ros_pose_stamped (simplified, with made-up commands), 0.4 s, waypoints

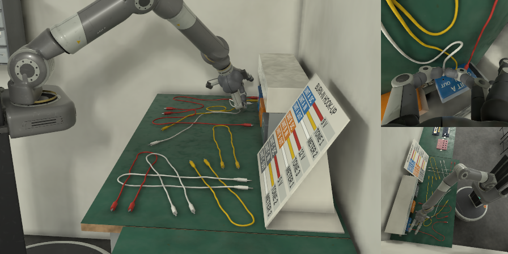R 851 20 31, 57 9 -82, 50 74 44, 2, tips 0 -15 158, 30 122 159, 0 10 161, -30 121 160. Base. Camera -120 -1391 560, 43 83 -35, 89 -46 0
pose: {position: {x: 0.8513, y: 0.0197, z: 0.0310}, orientation: {x: 0.325, y: 0.896, z: 0.149, w: 0.264}}
gripper: {position: 0.0020}
thumb: {thumb_x: 0.0000, thumb_y: -0.0152, thumb_z: 0.1584}
index: {index_x: 0.0303, index_y: 0.1225, index_z: 0.1585}
middle: {middle_x: 0.0000, middle_y: 0.0101, middle_z: 0.1606}
ring: {ring_x: -0.0303, ring_y: 0.1211, ring_z: 0.1596}
base: {forward: 0.0000, left: 0.0000, turn_left: 0.000}

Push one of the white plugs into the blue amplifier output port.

pose: {position: {x: 0.8527, y: 0.0179, z: 0.0319}, orientation: {x: 0.327, y: 0.895, z: 0.147, w: 0.264}}
gripper: {position: 0.0001}
thumb: {thumb_x: 0.0000, thumb_y: -0.0071, thumb_z: 0.1526}
index: {index_x: 0.0303, index_y: 0.1251, index_z: 0.1564}
middle: {middle_x: 0.0000, middle_y: -0.0020, middle_z: 0.1528}
ring: {ring_x: -0.0303, ring_y: 0.1244, ring_z: 0.1568}
base: {forward: -0.0007, left: 0.0000, turn_left: 0.000}
